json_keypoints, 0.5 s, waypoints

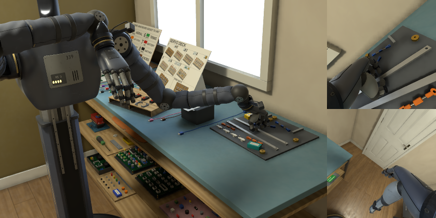R 435 73 1168, 0 0 -100, 100 0 0, 96, tips 15 -12 123, 21 106 124, 4 106 125, -13 107 122, -28 104 102. L 350 733 811, 0 0 -100, 1 -100 0, 9, tips 18 -30 106, 18 -65 107, 6 -43 74, -10 -40 66, -22 -39 60. Base. Camera 1358 -330 1544, -79 46 -40, 52 85 -5
{"right": {"points": [434.8, 72.7, 1288.0, 376.8, 72.7, 1168.1, 492.8, 72.7, 1168.0], "thumb": [14.9, -12.0, 123.1], "index": [21.1, 105.6, 124.2], "middle": [3.9, 106.3, 125.3], "ring": [-12.6, 106.7, 121.6], "little": [-28.2, 104.4, 102.2]}, "left": {"points": [349.9, 732.7, 930.8, 350.1, 718.3, 810.8, 349.9, 747.1, 810.8], "thumb": [17.6, -30.2, 106.1], "index": [17.8, -64.5, 107.5], "middle": [6.3, -43.4, 74.5], "ring": [-10.0, -40.1, 66.4], "little": [-21.6, -38.9, 59.9]}, "base": [0.0, 0.0, 0.000]}

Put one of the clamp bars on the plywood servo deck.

{"right": {"points": [434.8, 72.7, 1288.1, 376.7, 72.7, 1168.1, 492.7, 72.7, 1168.0]}, "left": {"points": [349.7, 732.8, 923.3, 349.9, 719.1, 803.3, 349.7, 746.8, 803.4], "thumb": [17.6, -32.7, 106.1], "index": [17.8, -62.5, 107.4], "middle": [5.4, -43.5, 74.2], "ring": [-10.1, -40.2, 66.5], "little": [-21.3, -38.9, 60.0]}, "base": [0.1, 0.0, 0.000]}
